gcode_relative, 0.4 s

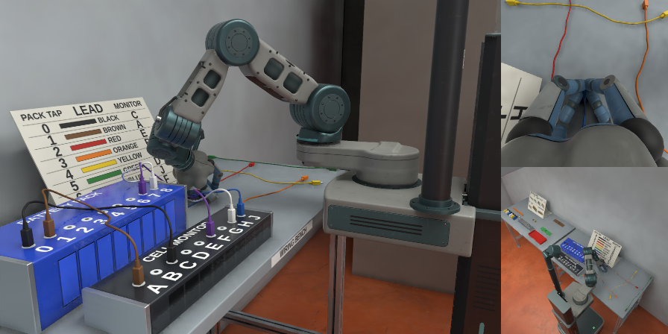R 521 43 23, 3 -76 -64, -73 42 -53, 6, tips 0 -7 156, 9 0 157, 0 17 155, -17 0 155. Base. Camera -119 1043 360, 45 -87 -23, -89 -46 -1

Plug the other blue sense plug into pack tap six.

G91 G1 X0.1 Y-0.6 Z11.3 A0.0 B0.0 C0.0 S0.0
